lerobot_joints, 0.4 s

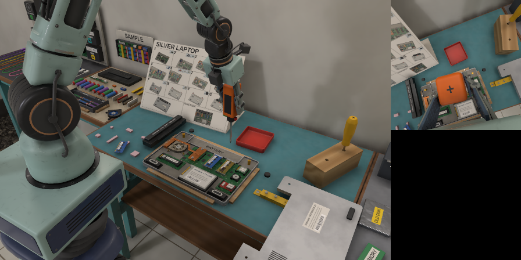R joints 25 25 5 117 4 18 -14, 524 -176 216, 34 -7 -94, -20 -98 0, 41. Torso joints 444. Base. Camera -277 -503 709, 72 41 -56, 49 -87 -2
{"j1.pos": 25.4, "j2.pos": 25.0, "j3.pos": 4.8, "j4.pos": 116.8, "j5.pos": 4.3, "j6.pos": 18.1, "j7.pos": -13.7, "grip.pos": 30, "t1.pos": 444.5, "forward.pos": 0.0, "left.pos": 0.0, "turn_left.pos": 0.0}

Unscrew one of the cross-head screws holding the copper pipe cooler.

{"j1.pos": 15.2, "j2.pos": 22.6, "j3.pos": 3.5, "j4.pos": 124.0, "j5.pos": 2.5, "j6.pos": 13.8, "j7.pos": -7.4, "grip.pos": 23, "t1.pos": 444.6, "forward.pos": 0.0, "left.pos": -0.1, "turn_left.pos": 0.0}
